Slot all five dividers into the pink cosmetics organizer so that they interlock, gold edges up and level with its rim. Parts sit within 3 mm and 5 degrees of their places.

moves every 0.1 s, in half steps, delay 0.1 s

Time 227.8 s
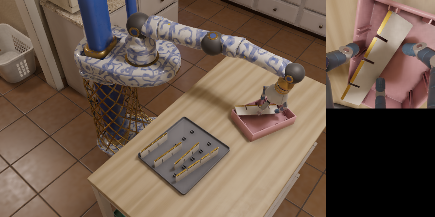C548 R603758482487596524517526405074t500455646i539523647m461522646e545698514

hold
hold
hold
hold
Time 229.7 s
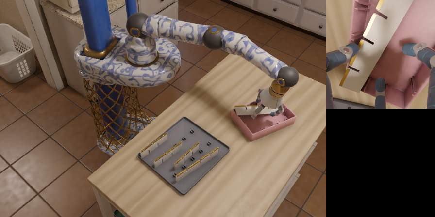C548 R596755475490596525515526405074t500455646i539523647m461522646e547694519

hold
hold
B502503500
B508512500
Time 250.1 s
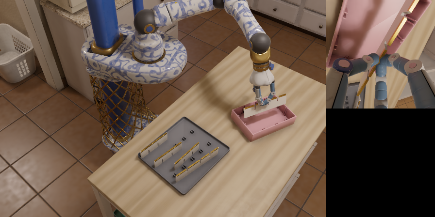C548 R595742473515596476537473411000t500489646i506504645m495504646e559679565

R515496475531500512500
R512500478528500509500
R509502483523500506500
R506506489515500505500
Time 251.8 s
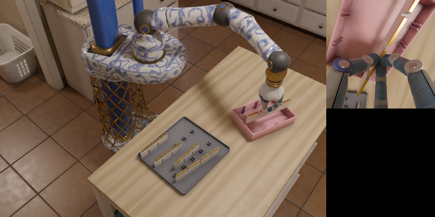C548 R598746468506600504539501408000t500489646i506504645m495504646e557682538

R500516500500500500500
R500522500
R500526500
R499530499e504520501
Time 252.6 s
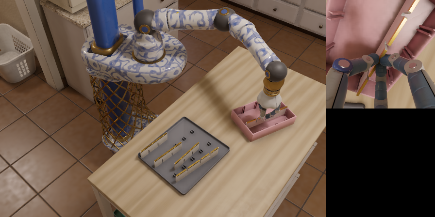C548 R597757468505600504540502408000t500489646i506504645m495504646e559687538

R500506500
R500502500
hold
hold
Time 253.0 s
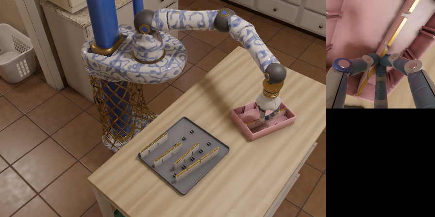C548 R598759468506600504540501408001t500489646i506504645m495504646e559688539

Rt500508496i491495494m510494494
Rt500501500i499500500m501500500
Rt500499500i501500500m499500500
Rt500499500i501500500m499500500
Rt500498499i502500499m498500499
Rt500498499i502501499m498501499
Rt500493500i507504501m491505500
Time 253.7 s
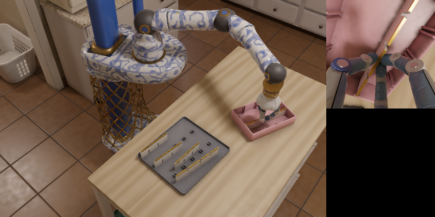C548 R598759468506600504540501408006t500486646i508505645m493505646e559688539

Ri507504501
Rt500497500
Ri503502500
Rt500501500
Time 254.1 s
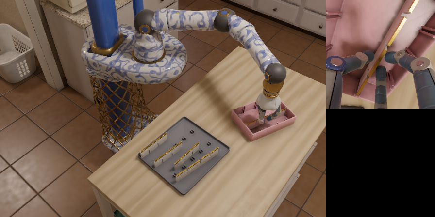C548 R598759468506600504540501408021t500480646i515509646m484510646e559688539

Rm499500500
hold
Ri501500501
hold
R500498500
R500492500
R500480500
R500468500
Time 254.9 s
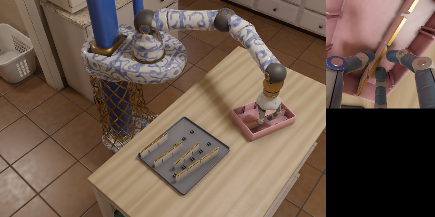C548 R598757468506600504540501408022t500481646i517509647m484510646e559687539

R500460500
R499458501
R499466499
R500476500e499496499
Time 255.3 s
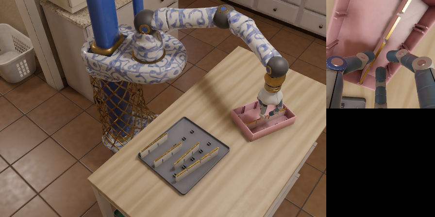C548 R598749468506600504540501408022t500481646i517509647m484510646e558682538

R500486500
hold
hold
hold
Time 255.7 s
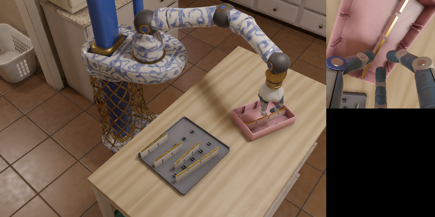C548 R598747468506600504540501408022t500481646i517509647m484510646e558682538

hold
Re497488497
Re489464491
Re482448484
R499498499e476446478
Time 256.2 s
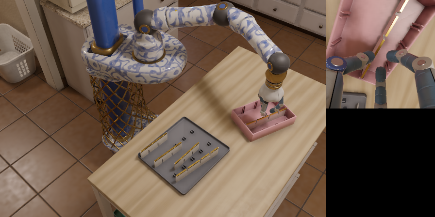C548 R598747468506600504540502408022t500481646i517509647m484510646e555676536

Re474450475
Re474456473
Re472460471
Re472464468
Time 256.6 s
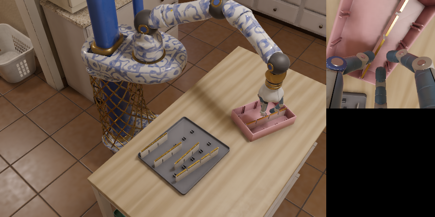C548 R597747468506600504540501408022t500481646i517509647m484510646e549666531

R500498500500502500500e470468465
Re470474465
Re471478464
Re472482466
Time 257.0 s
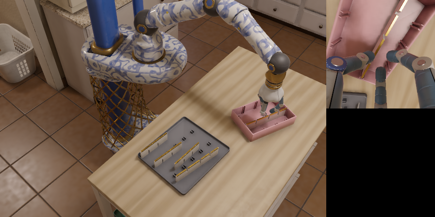C548 R598747468505600504539501408022t500481646i517509647m484510646e543660523

hold
hold
hold
R490498493497500497500
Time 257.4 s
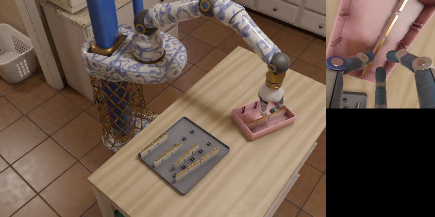C548 R598747468505600504539501408022t500481646i517509647m484510646e541658521

R480498485492498497500
R462496475485496495500
R448494464480496494500
R433492453478494491500
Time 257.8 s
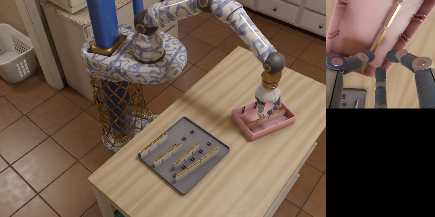C548 R592746464508600496541493409022t500481646i517509647m484510646e536651523

R422492445473494492500
R416492442475492494500
R415494440476490495500
R416494439479490495500
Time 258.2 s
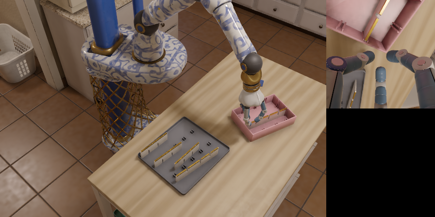C548 R575745452515596478546474415022t500481646i517509647m484510646e526641523

R419494442480490497500
R418496440484492504500
R418498440488494511500
R421500440494494520500
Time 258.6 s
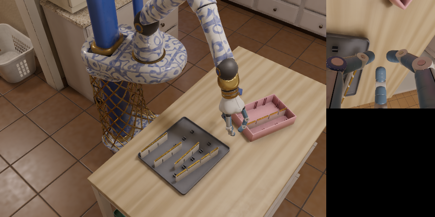C548 R556744438516593467552463423022t500481646i517509647m484510646e518638518

R423498441499496528500
R422498439501500535500
R423498441501502538500
R428500442502504540500
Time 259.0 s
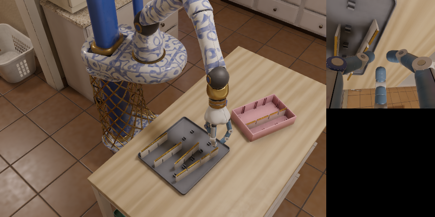C548 R538744426497594467560475424022t500481646i517509647m484510646e521644513

R435502446503506538500
R451506458505506534500
R468510473504508530500
R483510486502506520500
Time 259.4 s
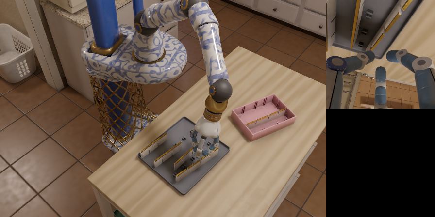C548 R525744415471592472561495421022t500481646i517509647m484510646e526656505

R494508494500504511500
R497504500500502506500
hold
R500500500
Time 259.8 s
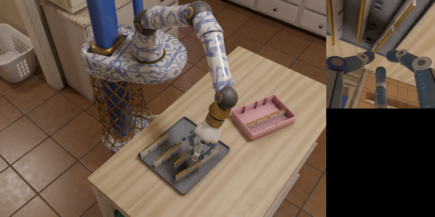C548 R523746414463589473559501420022t500481646i517509647m484510646e528659504

hold
hold
R500504500
R500510500
R500518500
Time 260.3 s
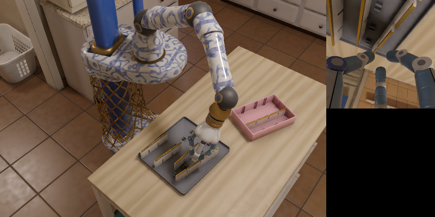C548 R523747414463589473560500420022t500481646i517509647m484510646e528660504

R500524500
R501528499
R501530499
R500530500
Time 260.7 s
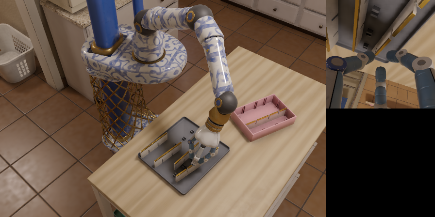C548 R523753414463589473559501420022t500481646i517509647m484510646e529663503

R499528501
R500526500
R500524500
R500522500
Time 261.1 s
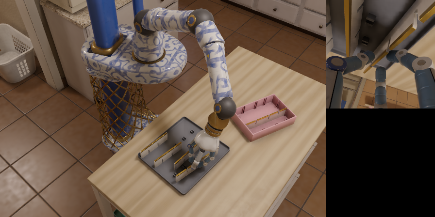C548 R523759414463589473559501420022t500481646i517509647m484510646e530666502

R500518500
R500512500
R500506500
hold
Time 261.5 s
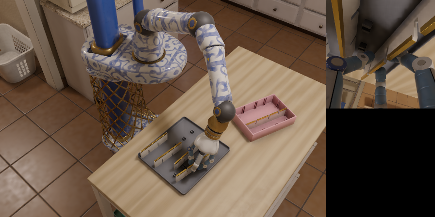C548 R523762414463589473560500420022t500481646i517509647m484510646e530668501

hold
R500500500t500502500i497499500m502499500
Rt500504500i495498500m504498500
Rt500504500i495497500
Rt500504500i495497500m504497500
Rt500504500i495497499m504497500
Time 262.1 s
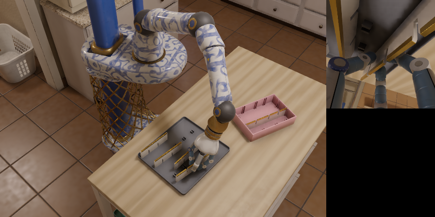C548 R523762414463589473560500420014t500485646i512507647m487508647e530668501

Rt500504500i495497499m504497500
Rt500504500i495497500m504498500
Rt500499500i500499500m505497500
Ri501500500m505497500
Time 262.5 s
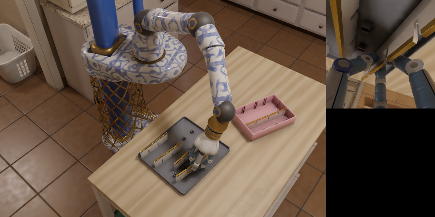C548 R523762414463589473560500420006t500488647i508505647m490506647e530668501

Ri501500499m505497499
Rt500509496i491495495m506496495
Rt500515493i483490490m512492490
Rt500519490i479488485m517489486
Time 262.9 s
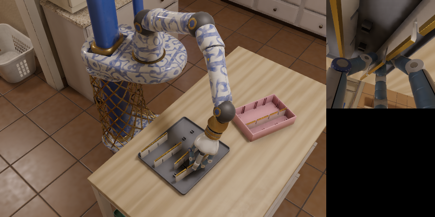C548 R523762414463589473560500420002t500488646i507504646m494504646e530668501

Rt500517491i480488486
Rt500516492m518489487
hold
hold
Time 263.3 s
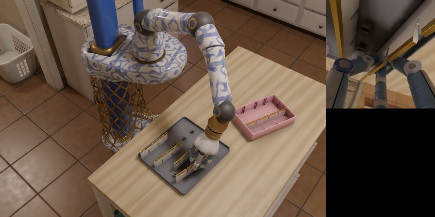C548 R523762414463589473560500420000t500489646i505504646m494504646e530668501

R500492500
R500482500
R500466500
R500450500
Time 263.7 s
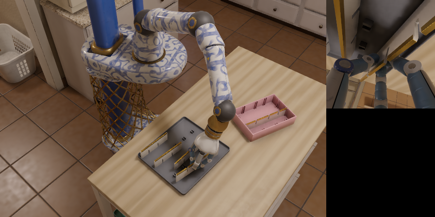C548 R523759414463589473560500420000t500489646i505504646m494504646e530666502

R501438501
R504432504
R512436513500502500500
R524452525
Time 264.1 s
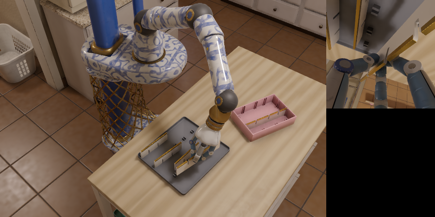C548 R524746415464589473560500420000t500490646i505504646m494504646e528658505

R542470540500504500500
R557482553501506501500
R567494564503506500500
R571500568503506500500
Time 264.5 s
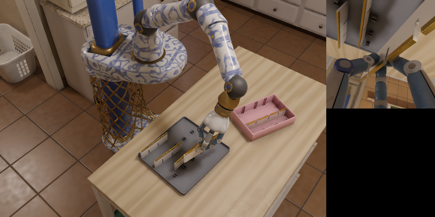C548 R534740424463589474557500418000t500490646i505504646m494504646e533655513

R574502571503508500500
R574502571503508500500
R574502571503506500500
R572502569503506500500
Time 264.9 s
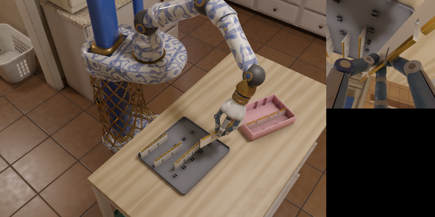C548 R548740438462590477553501415000t500490646i505504646m494504646e537655520

R572502569503506500500
R574502571503506500500e529520536
R572502572503508500500
R574502571
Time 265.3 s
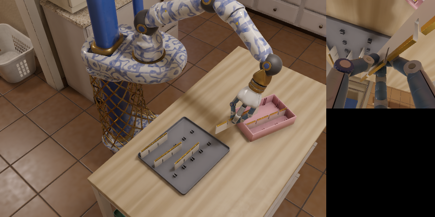C548 R567740455460590481549502413000t500490646i505504646m494504646e545659529

R571504568503506500500
R571502568503508500500
R568504565501506499500
R560508559501506499500
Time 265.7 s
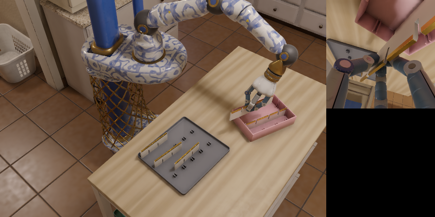C548 R583741470459590484544503410000t500490646i505504646m494504646e550666534

R546508548
R532510530501502501500
R515510516
R506508506
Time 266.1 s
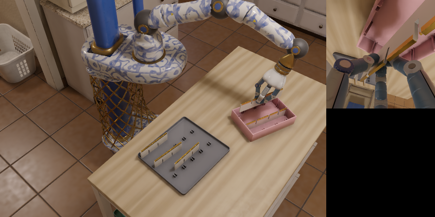C548 R592743479459590485542504409000t500490646i505504646m494504646e553671535

hold
hold
hold
R500502500
R500506500501500499500
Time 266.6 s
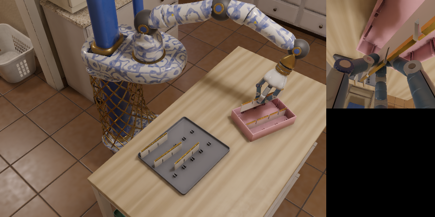C548 R593744479459590485542504409000t500490646i505504646m494504646e553672535

R499510499
R499514499
R501518499503500500500
R501518499
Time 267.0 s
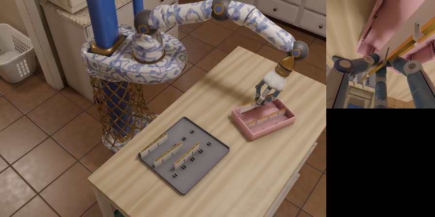C548 R592746479459590486542505409000t500490646i505504646m494504646e553672534

R499518499
R499516501
R500516500
R500518500
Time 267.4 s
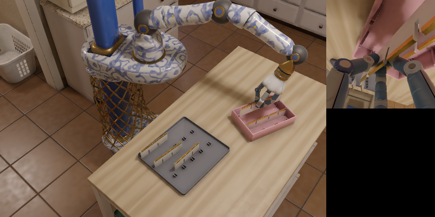C548 R593751479459590487542506409000t500490646i505504646m494504646e554675533

R500522500
R500526500
R500530500
R500530500
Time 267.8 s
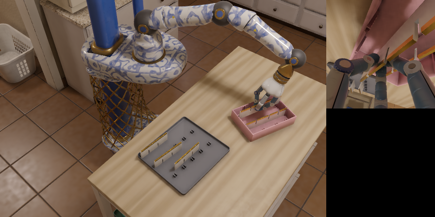C548 R592756479459590487542506409000t500489646i505504646m494504646e555678533

R500526500
R500520500
R500512500
R500506500
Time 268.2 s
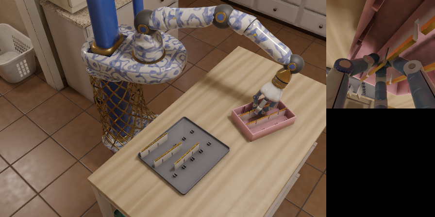C548 R593761479459590487542506409000t500489646i505504646m494504646e555680533

hold
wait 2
Rt500508496i490494494m510494494
Rt500499500i499500500m501500500
Ri501500500m499500500
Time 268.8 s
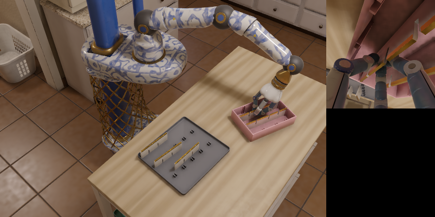C548 R593762479459590487542506409002t500488647i506505646m494504646e555680533

Rt500499500i501500500m499501500
Rt500499499i502501499m498501499
Rt500498499i502501499m498501499
Rt500492500i509504500m492504500
Rt500493500
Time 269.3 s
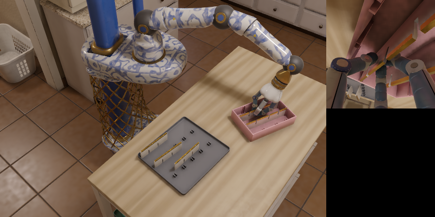C548 R593762479459590487542506409008t500485646i508506646m491506646e555680533

Rt500497500
hold
Rm498501500
hold
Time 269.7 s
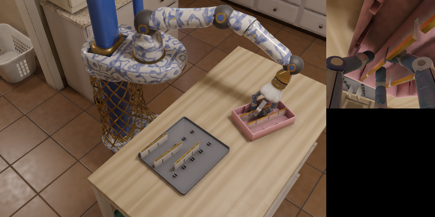C548 R593762479459590487542506409022t500481646i516510646m484510646e555680533

hold
R500492500
R500484500
R500470500
R500458500
